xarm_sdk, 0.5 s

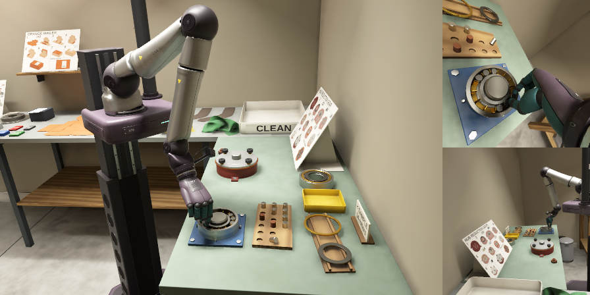R 416 42 904, 0 0 -100, 99 -11 0, 4, tips 16 32 124, 16 58 126, 7 45 63, -10 43 56, -22 42 50. Base. Camera 1113 -409 1461, -74 56 -37, 62 78 -6
arm.set_servo_cartesian([416.0, 42.1, 904.5, -180.0, -0.1, 83.5])
arm.set_gripper_position(36)
arm.move_thumb(16.0, 32.3, 124.0)
arm.move_index(16.2, 58.0, 126.0)
arm.move_middle(6.9, 44.6, 62.6)
arm.move_ring(-9.7, 43.0, 55.6)
arm.move_little(-21.9, 41.9, 50.4)
base.move(0.0, 0.0, 0.0)

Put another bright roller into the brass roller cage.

arm.set_servo_cartesian([415.7, 41.8, 904.3, -180.0, 0.0, 83.5])
arm.set_gripper_position(143)
arm.move_thumb(15.6, 23.1, 124.0)
arm.move_index(15.0, 69.1, 125.1)
arm.move_middle(6.9, 43.6, 67.6)
arm.move_ring(-9.8, 41.0, 59.6)
arm.move_little(-21.9, 39.9, 53.4)
base.move(0.1, 0.0, 0.0)
